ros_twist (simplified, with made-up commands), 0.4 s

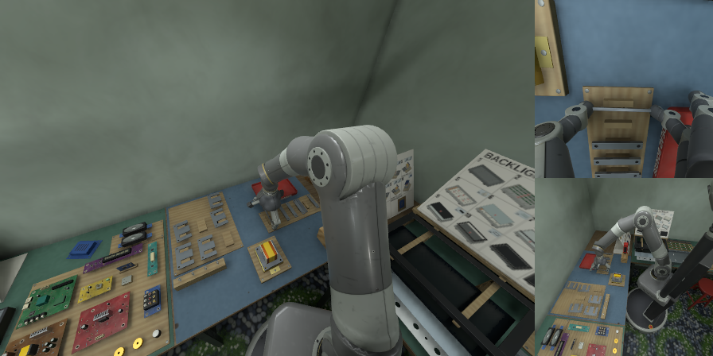R 513 263 26, 2 2 -100, 81 58 3, 89, tips 0 -61 176, 30 106 171, 0 52 178, -30 108 170. Base. Camera 21 173 734, 72 14 -68, 20 -98 0

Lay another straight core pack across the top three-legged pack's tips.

twist: {linear: {x: -0.012, y: 0.012, z: -0.011}, angular: {x: 0.00, y: 0.00, z: 0.00}}
gripper: {position: 0.074}
thumb: {thumb_x: 0.000, thumb_y: -0.005, thumb_z: 0.000}
index: {index_x: 0.000, index_y: -0.009, index_z: 0.007}
middle: {middle_x: 0.000, middle_y: 0.005, middle_z: 0.003}
ring: {ring_x: 0.000, ring_y: -0.014, ring_z: 0.009}
cmd_vel: {linear: {x: 0.000, y: 0.000}, angular: {z: 0.000}}
